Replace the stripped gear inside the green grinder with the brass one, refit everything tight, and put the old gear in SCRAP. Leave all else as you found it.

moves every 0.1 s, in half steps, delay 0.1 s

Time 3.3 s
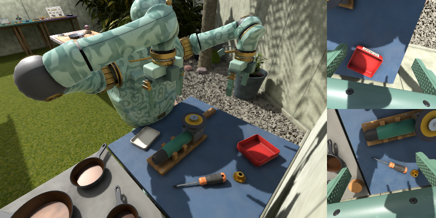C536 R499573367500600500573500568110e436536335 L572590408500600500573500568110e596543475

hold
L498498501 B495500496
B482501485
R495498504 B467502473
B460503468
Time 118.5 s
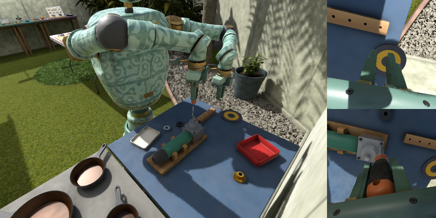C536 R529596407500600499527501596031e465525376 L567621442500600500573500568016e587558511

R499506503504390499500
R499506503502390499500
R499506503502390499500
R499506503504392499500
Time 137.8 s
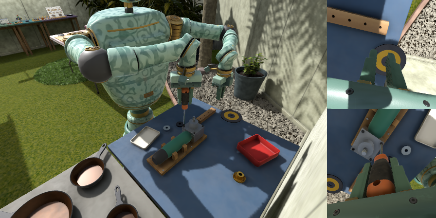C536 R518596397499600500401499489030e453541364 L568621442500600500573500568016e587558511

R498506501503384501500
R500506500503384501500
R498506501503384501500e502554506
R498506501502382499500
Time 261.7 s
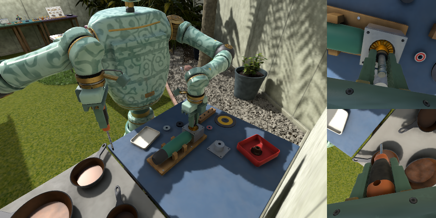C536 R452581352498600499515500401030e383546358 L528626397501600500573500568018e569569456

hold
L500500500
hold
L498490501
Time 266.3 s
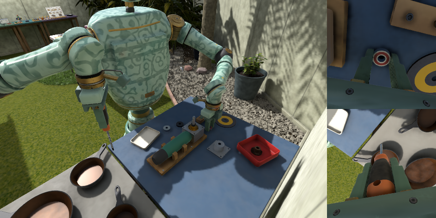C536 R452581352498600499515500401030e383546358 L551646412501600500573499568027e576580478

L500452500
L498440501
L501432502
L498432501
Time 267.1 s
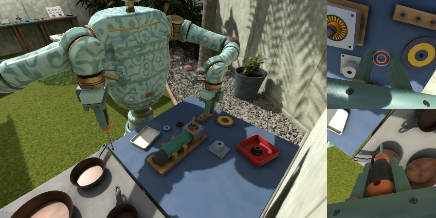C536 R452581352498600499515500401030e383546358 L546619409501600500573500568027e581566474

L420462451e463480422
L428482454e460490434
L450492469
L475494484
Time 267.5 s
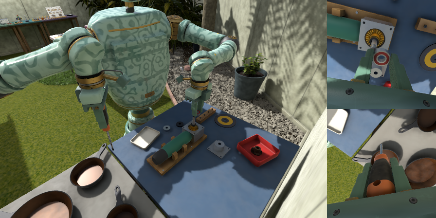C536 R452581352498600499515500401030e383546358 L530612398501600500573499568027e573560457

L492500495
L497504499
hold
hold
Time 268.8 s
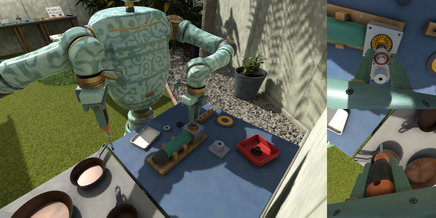C536 R452581352498600499515500401030e383546358 L528618397501600500573500568027e570564455

L501504502
hold
hold
hold
L498508501
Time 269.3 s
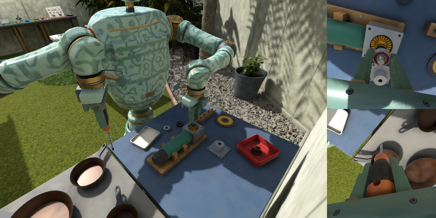C536 R452581352498600499515500401030e383546358 L528619397501600500573500568027e570565455

L498516501
L500520500
L500518500
L501524502
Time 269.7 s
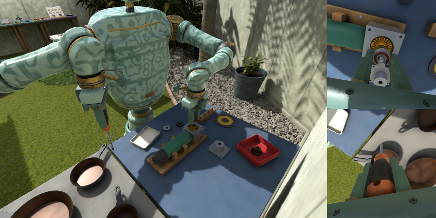C536 R452581352498600499515499401030e383546358 L528621397501600500573500568027e570566456

L501532502
L501538502
L501536502
L501532502
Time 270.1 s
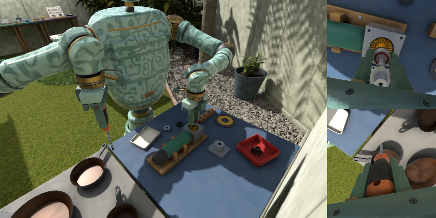C536 R452581352498600499515499401030e383546358 L528623397501600499573500568027e570568456

L501528502
hold
hold
hold
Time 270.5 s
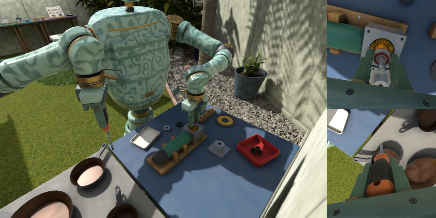C536 R452581352498600499515499401030e383546358 L528625397501600499573500568027e569568456

L501528502
L501530502
L499530503
hold
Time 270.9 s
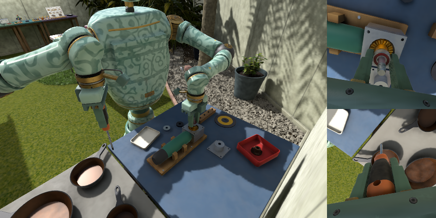C536 R452581352498600499515499401030e383546358 L528625397501600499573500568027e569569456

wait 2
L499518503
L499512503
L499506503e498510501
L499502503502500499514
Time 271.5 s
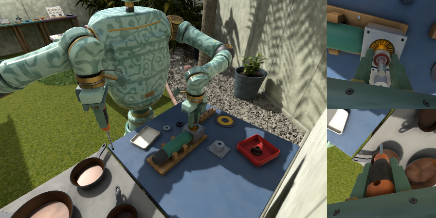C536 R452581352498600499515499401030e383546358 L528626397501600499573500568027e569569456

L499500503
L500498500
hold
L500496500
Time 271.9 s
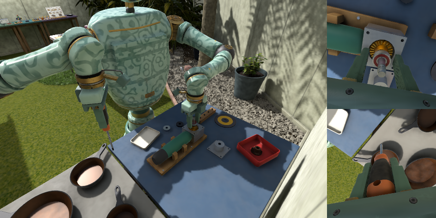C536 R452581352498600499515500401030e383546358 L528626397502600500573499568041e569570456

L500488500
L500476500
L499460503
L501448502
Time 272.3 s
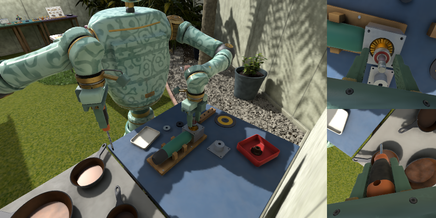C536 R452581352498600499515500401030e383546358 L528623397501600500573499568041e570568455

L501454502
L500470500501500502512
L510484492
L522496485
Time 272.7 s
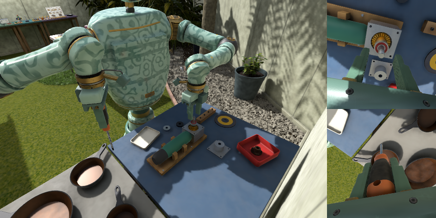C536 R452581352498600499515500401030e383546358 L528614397501600500573499568047e571561455

L543508471
L561518456e491522499
L572534448
L576548446
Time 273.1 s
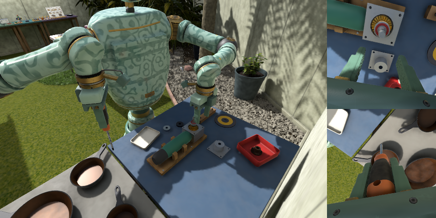C536 R452581352498600499515499401030e383546358 L537615390500600500573499568053e570563454

L566554454497502499500
L554554463
L532552477
L515550490
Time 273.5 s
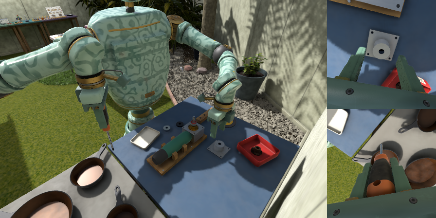C536 R452581352498600499515499401030e383546358 L552626380500600500574500567053e565569451

L506534498
L500518500
L498508501
hold
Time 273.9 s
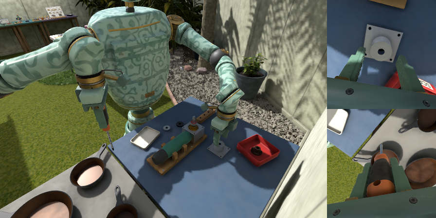C536 R452581352498600499515500401030e383546358 L554634379501600500574500567053e563573451

hold
hold
L500506500
L500514500
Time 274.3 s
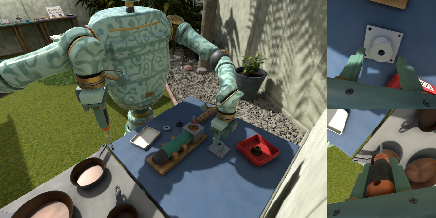C536 R452581352498600499515500401030e383546358 L554635379501600500574500567053e562573451

L500524500
L500532500
L501526502
L501516502
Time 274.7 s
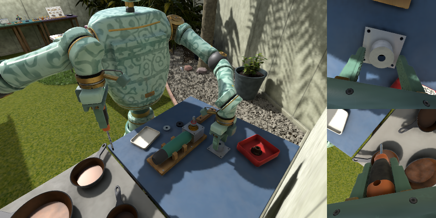C536 R452581352498600499515500401030e383546358 L554640379501600500574500567053e561575450

L500508500
hold
hold
L498498501500500500460
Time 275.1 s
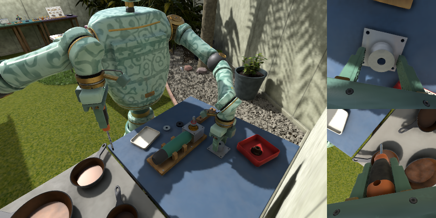C536 R452581352498600499515500401030e383546358 L554642379501600500574500567053e560576450

L501498502500500500460
L500498500500500500461
hold
hold
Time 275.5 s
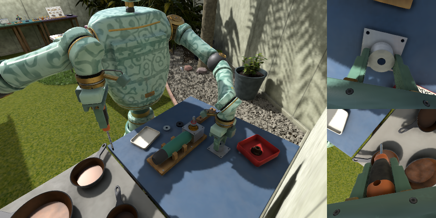C536 R452581352498600499515500401030e383546358 L554642379501600500574500567039e560576450

hold
L499486503
L499472503
L501456502
L500442500
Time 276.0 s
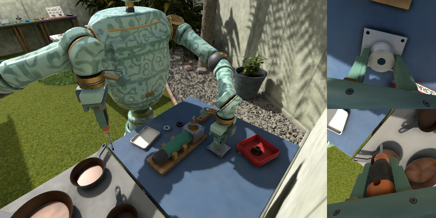C536 R452581352498600499515500401030e383546358 L554639379501600500574500567039e561575450

L500436500
L499434503
L490432508
L477432517
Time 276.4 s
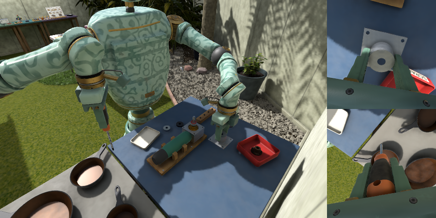C536 R452581352498600499515500401030e383546358 L554625379501600500574500567039e565569451

L456434531
L438442544
L426458553
L423476556503498501500
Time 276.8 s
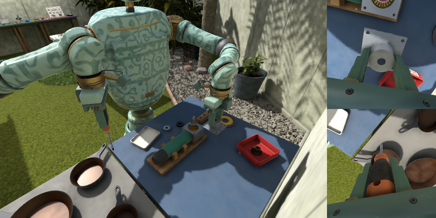C536 R452581352498600499515500401030e383546358 L545611385501600499574500567039e570561453

L433488550
L444494540
L465498526
L481500513
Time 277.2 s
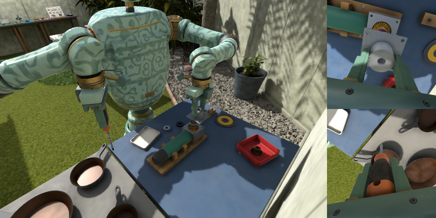C536 R452581352498600499515500401030e383546358 L530608395501600499573500568039e572557454

L493502505
L498504501
hold
hold
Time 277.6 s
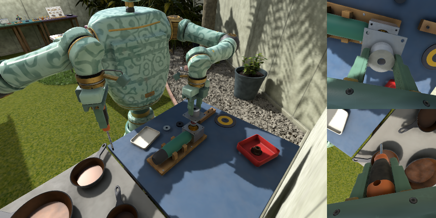C536 R452581352498600499515500401030e383546358 L528608397501600500573499568039e572557454

hold
L498502501
L498508501e498514501
L498516501
L501520502
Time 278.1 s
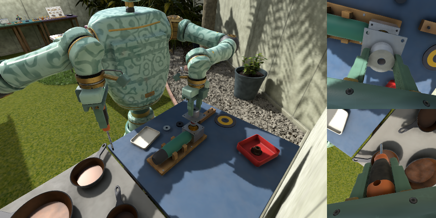C536 R452581352498600499515500401030e383546358 L528609397501600500573500568039e571559454

L501524502
L501524502
L498524501
L498522501
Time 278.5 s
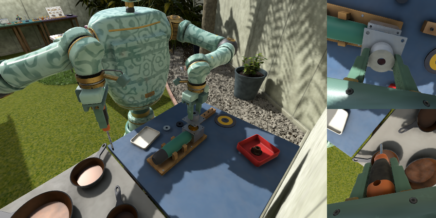C536 R452581352498600499515500401030e383546358 L528615397501600500573499568039e571562455

L500518500
L500516500
L500516500
L501518502
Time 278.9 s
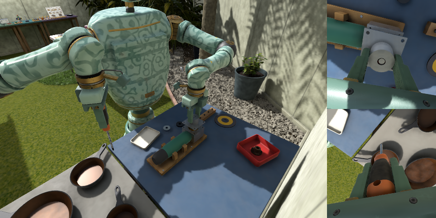C536 R452581352498600499515500401030e383546358 L528619397501600500573499568039e570565455

L501516502
L500512500
hold
hold
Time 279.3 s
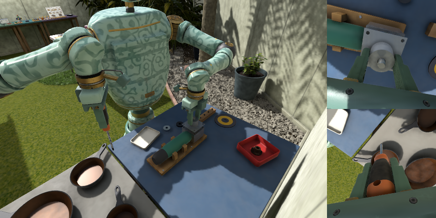C536 R452581352498600499515500401030e383546358 L528622397501600500573500568039e570567456

hold
L501504502
L501508502
L500512500
L500516500
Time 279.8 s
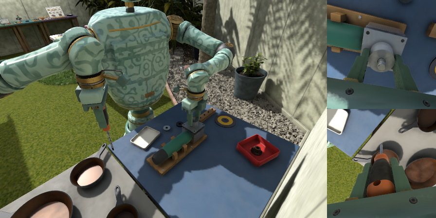C536 R452581352498600499515500401030e383546358 L528623397501600500573500568039e570568456

L500518500
L500520500
L500520500
L501522502
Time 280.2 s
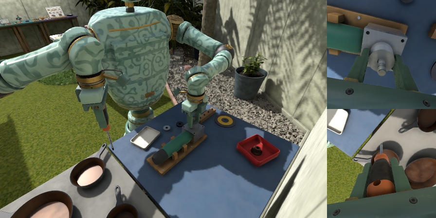C536 R452581352498600499515499401030e383546358 L528625397501600500573499568039e569569456

L501526502
L501528502
hold
L501528502
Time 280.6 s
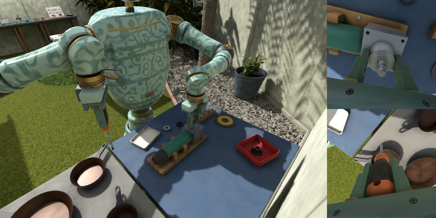C536 R452581352498600499515499401030e383546358 L528626397501600499573500568039e569570456

hold
hold
L501518502e495518504
L501512502
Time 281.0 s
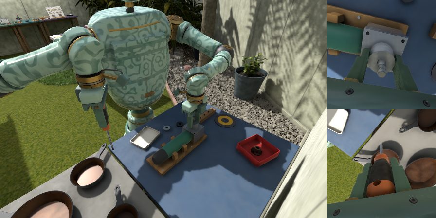C536 R452581352498600499515499401030e383546358 L528626397501600499573500568039e569570456

L501506502
L501502502500500500514
L499500503
L498498501
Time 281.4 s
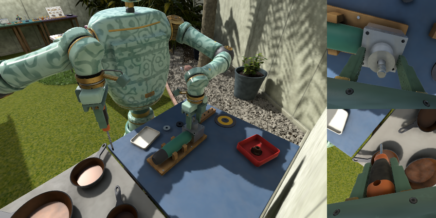C536 R452581352498600499515500401030e383546358 L528626397501600499573500568053e569571456

hold
L500496500
L501488502
L501474502
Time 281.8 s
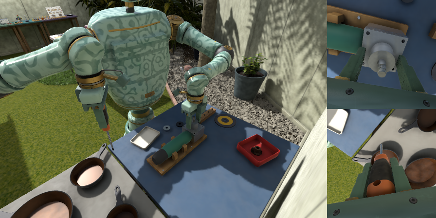C536 R452581352498600499515500401030e383546358 L528626397501600499573500568053e569571456

L500458500
L500446500
L499452503
L500466504502500499463
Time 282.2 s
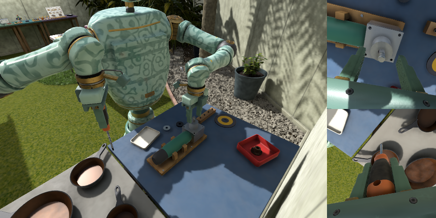C536 R452581352498600499515500401030e383546358 L528616397501600499573500568053e570565455

L505484513
L512496527
L524502553
L533506577e541510570
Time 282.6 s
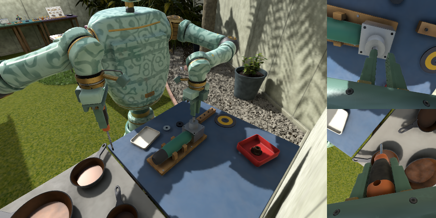C536 R452581352498600499515500401030e383546358 L530613401501600500573499568016e573561457

L538524590
L538546590
L534560579
L528568564
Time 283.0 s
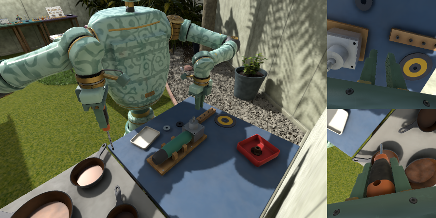C536 R452581352499600499515500401030e383546358 L538620420501600500573499568016e581565475

L516570539
L506564517500500500500
L502546506
L501526502
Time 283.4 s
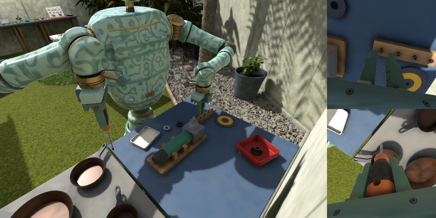C536 R452581352498600499515500401030e383546358 L541635428501600500573499568016e582573486

L500510500
hold
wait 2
L499500498
L499510498
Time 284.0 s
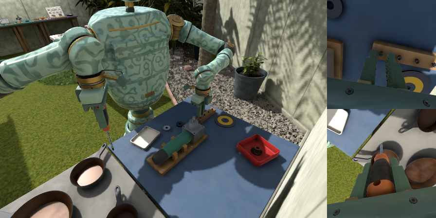C536 R452581352498600499515500401030e383546358 L541637427501600500573499568016e581575487

L500520500e493520505
L501520502
L501512502
L500504500
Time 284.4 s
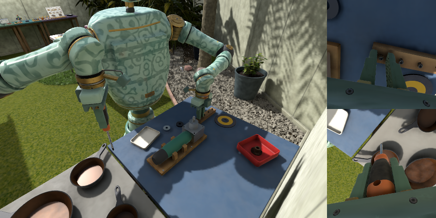C536 R452581352498600499515500401030e383546358 L542641427501600500573499568016e580578488

L498502501
hold
hold
L500498500500500500484
hold
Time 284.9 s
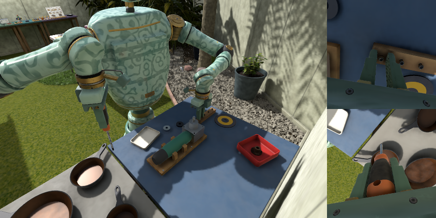C536 R452581352498600499515500401030e383546358 L541641427501600500573499568016e580579488

hold
hold
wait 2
L498484501
L497468499
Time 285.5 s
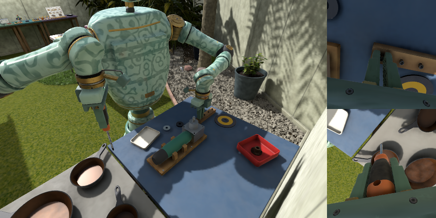C536 R452581352498600499515500401030e383546358 L542641427501600500573499568007e580579488

L492458490
L483454477
L466452453
L454454434
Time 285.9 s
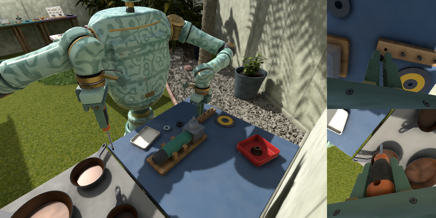C536 R452581352498600499515499401030e383546358 L540633425501600500573499568007e581574483

L451462431
L457472441
L472482464
L487488483
